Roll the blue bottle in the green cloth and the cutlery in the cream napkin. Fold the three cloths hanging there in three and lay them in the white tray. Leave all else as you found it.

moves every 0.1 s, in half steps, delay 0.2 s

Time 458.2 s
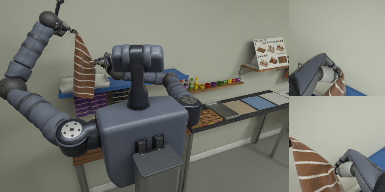C527 R426571509406515531525469592000t515541626i516553626m506545563r490543556l478542551e538595492 L404527500541549577583515446000t514459625i517448626m506455563r489457556l478458551e375568405

hold
hold
hold
R501500502t501510497i502490497m500500502r500500501l500500501
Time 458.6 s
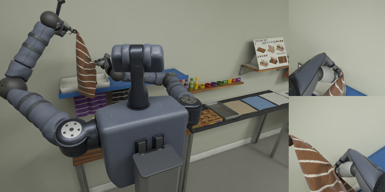C527 R426573508406515531525469592000t515541626i516553626m506545563r490543556l478542551e538595492 L405527500541549577583515446000t514459625i517448626m506455563r489457556l478458551e375568405

R504502503t501500498i500500499m500499506r500498504
R508506503m500499507r500498508l501498505
R512506501t500491498i498510499m500500506r500499504l501497507
R514506502t500500499i499506500m500500506r500500502
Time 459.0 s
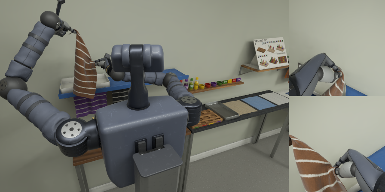C527 R426573509406515531525469592000t515538625i517552626m507544566r490542558l478542552e538595492 L405527501541549577583515446000t514459625i517448626m506455563r489457556l478458551e375568405

R520508504t500491499i499513498m500500505r500500502l500499504
R524512504t500495500i500505500m500500502
R526512503t499485500i499510500m500500501
R526512503t499487500r500500502e532502502
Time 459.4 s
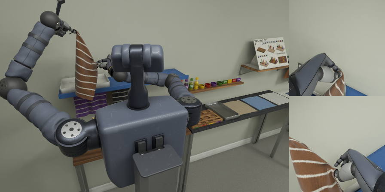C527 R430575509406515531525469592004t516533624i516561625m507544574r490541563l479539559e542597493 L405527501541549577583515446000t514459625i517448626m506455563r489457556l478458551e375568405

R527510500t499488499
R527508496t500499500r500499501
R525508492t500504501i500501500r500499501
R523508493
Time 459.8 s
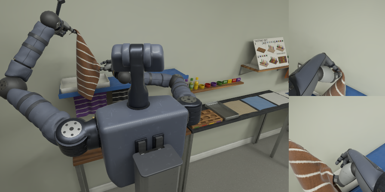C527 R435577510406515531525469592022t515519623i515569625m507544574r490541565l478539559e548598493 L405526501541549577583515446000t514459625i517448626m506455563r489457556l478458551e375567405

R519508493
R513504494
Rt500501500
hold
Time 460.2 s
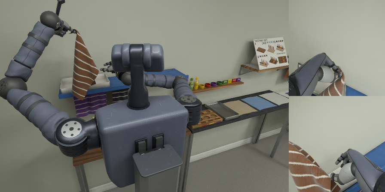C527 R440579508406515531525469592018t515524625i515569625m507544574r490540566l478539559e552600493 L405527501541549577583515446000t514459625i517448626m506455563r489457556l478458551e375567405

R500500500
hold
hold
hold
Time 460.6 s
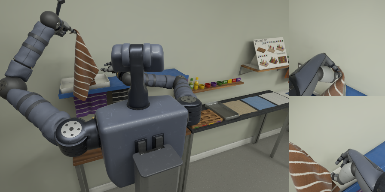C527 R440579508406515531525469592017t515524625i515569625m507544574r490540566l478539559e553600493 L405527501541549577583515446000t514459625i517448626m506455563r489457556l478458551e375567405

L502500499
hold
hold
hold
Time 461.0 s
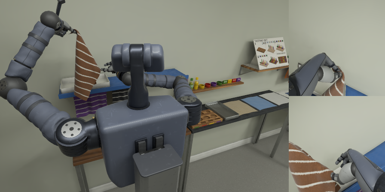C527 R441579508406515531525469592017t515524625i515569625m507544574r490540566l478539559e553600493 L405527501541549577583515446000t514459625i517448626m506455563r489457556l478458551e375567405

hold
hold
hold
hold
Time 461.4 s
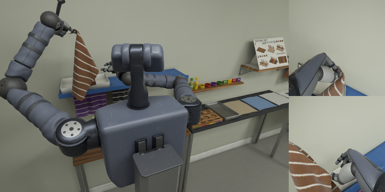C527 R440579508406515531525469592017t515524625i515569625m507544574r490540566l478539559e553600493 L405527501541549577583515446000t514459625i517448626m506455563r489457556l478458551e375568405

hold
hold
hold
hold
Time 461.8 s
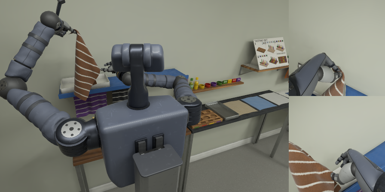C527 R440579508406515531525469592017t515524625i515569625m507544574r490540566l478539559e553600493 L405527501541549577583515446000t514459625i517448626m506455563r489457556l478458551e375568405

hold
hold
hold
hold
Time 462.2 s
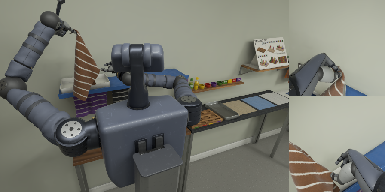C527 R440579508406515531525469592017t515524625i515569625m507544574r490540566l478539559e553600493 L405527501541549577583515446000t514459625i517448626m506455563r489457556l478458551e375568405

hold
hold
hold
hold
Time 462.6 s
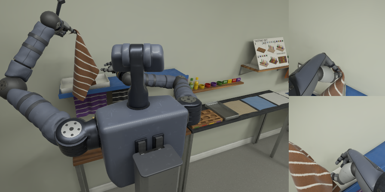C527 R440579508406515531525469592017t515524625i515569625m507544574r490540566l478539559e553600493 L405527501541549577583515446000t514459625i517448626m506455563r489457556l478458551e375568405

hold
hold
hold
hold
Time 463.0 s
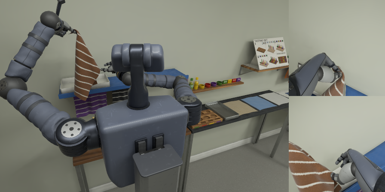C527 R440579508406515531525469592017t515524625i515569625m507544574r490540566l478539559e553600493 L405527501541549577583515446000t514459625i517448626m506455563r489457556l478458551e375568405

hold
hold
hold
hold
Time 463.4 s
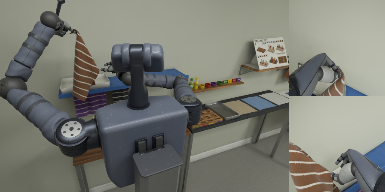C527 R440579508406515531525469592017t515524625i515569625m507544574r490540566l478539559e553600493 L405527501541549577583515446000t514459625i517448626m506455563r489457556l478458551e375568405

hold
hold
hold
hold
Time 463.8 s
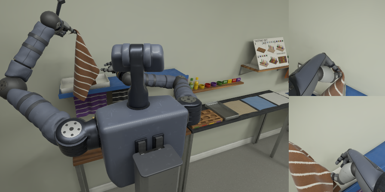C527 R440579508406515531525469592017t515524625i515569625m507544574r490540566l478539559e553600493 L405527501541549577583515446000t514459625i517448626m506455563r489457556l478458551e375568405

hold
R499502503500498500500 L499500498499504498500
R498502505500494500500 L499498498499510498500
R499502507499492503500 L497498499500514500500
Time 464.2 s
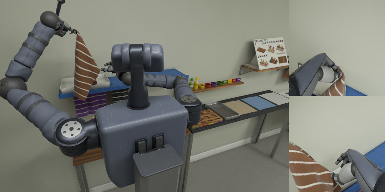C527 R440579508406515531525469592017t515524625i515569625m507544574r490540566l478539559e553600493 L405527500542549577583515446000t514459625i517448626m506455563r489457556l478458551e375568405

R499504507499490503500 L496500497500516500500
R498504510501490502500 L496500497500518500500
R498504510501490502500 L498500496500520500500
R498504510500490504500 L496500497500520500500
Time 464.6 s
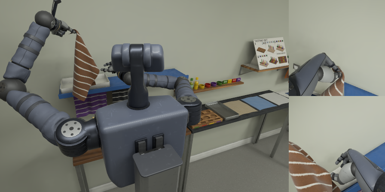C527 R440580509404514525520470593017t515524625i515569625m507544574r490540566l478539559e555601492 L405527500550549572576514437000t514459625i517448626m506455563r489457556l478458551e374569405

R497504508500490504500 L496500497500518500500
R498502510499490503500 L496498497502518499500
R498502510499490503500 L498498496502518499500
R498504510499490503500e510516497 L496500497499518498500
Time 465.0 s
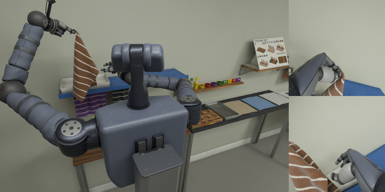C527 R439581511402512518514470594017t515524625i515569625m507544574r490540566l478539559e558603492 L405527499559549565568514428000t514459624i517448626m506455563r489457556l478458551e373571405

R495504509501490502500e507524496 L498500496500518500500e501502502
R496504511501490502500 L498500496500518500500
R498504510499490503500 L496498497500518500500
R498504510499490503500 L497500499500520500500
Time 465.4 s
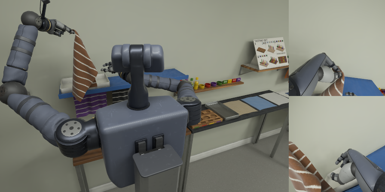C527 R438581513401510510506470595017t515524625i515569625m507544574r490540566l478539559e560606491 L404527498568548555556514418000t514459624i517448626m506455563r489457556l478458551e373573405

R497504508500490504500 L499500498500520500500
R498504510500490504500 L499500498500518500500
R498502510499490503500e505512497 L498500496500518500500
R498502510501490502500e503516496 L498500496500518500500
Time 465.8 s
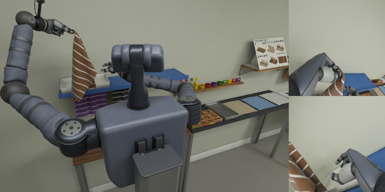C527 R438582515400508503501471596017t515524625i515569625m507544574r490540566l478539559e562608491 L404526497575548546545514412000t514459624i517448626m506455563r489457556l478458551e374574408

R497504508501490502500e503518496 L499498498499518498500
R496502506501492502500 L499498498500514500500
R497502504499494503500 L499500498500508500500
R499500503 L501500497500504500500
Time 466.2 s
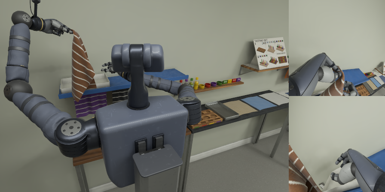C527 R437583517400506495493471595017t515524625i515569625m507544574r490540566l478539559e562611490 L404526496581548534531514406000t514459624i517448626m506455563r489457556l478458551e376573410

R500500500500500500500
hold
L500498500
hold
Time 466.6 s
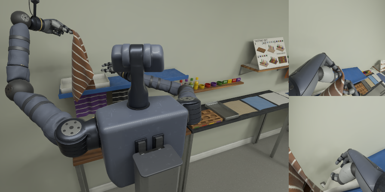C527 R437583517400505493492471595017t515524625i515569625m507544574r490540566l478539559e562612490 L404526496582548532528514405000t514459624i517448626m506455563r489457556l478458551e376573411

hold
hold
hold
hold
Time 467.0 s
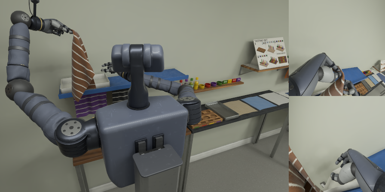C527 R437583517400505493492471595017t515524625i515569625m507544574r490540566l478539559e562612490 L404526496582548532528514405000t514459624i517448626m506455563r489457556l478458551e377573411

R502498499
hold
hold
hold
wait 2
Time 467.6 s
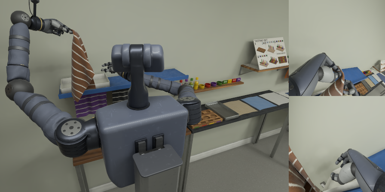C527 R437583517400505493492471595017t515524625i515569625m507544574r490540566l478539559e562612490 L404526496582548532528514405000t514459624i517448626m506455563r489457556l478458551e377573411

hold
hold
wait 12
R502502495499498503500
R504506489497496508500t500502500i500499500
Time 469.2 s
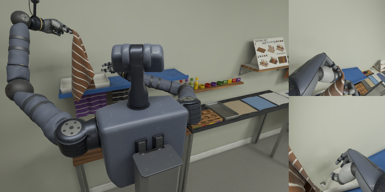C527 R437583517400505493492471595017t515524625i515569625m507544574r490540566l478539559e562612490 L404526496582548532529514405000t514459624i517448626m506455563r489457556l478458551e377573411

R505510484495494513500t500506499i500495499m500500499r500500499l500500499
R504512480495494516500t500502500i500498500m500499500r499500500l501500500e491566482
R503512479495492516500t500504499i500497499r500500499e487572478
R502512477494492519500t500501500i500499500r500500501l500500501e485574474
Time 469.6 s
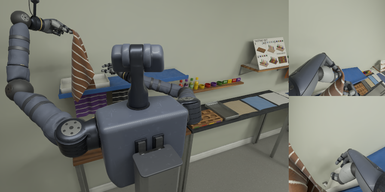C527 R437584516400501491491472595016t515525625i515569625m507544574r490540566l478539559e562617489 L404526496582548532528514405000t514459624i517448626m506455563r489457556l478458551e377573411

R500510478494492519500t500503500i500498500r500501500l500501500e480572472
R497508477494490519500t500501501i500500501r500500501e475572468
R497508477493490521500t500502500i500499500r500500499e471568463
R497508477493490521500t500506499i500494499m500500498r500500497l500500498e469566460
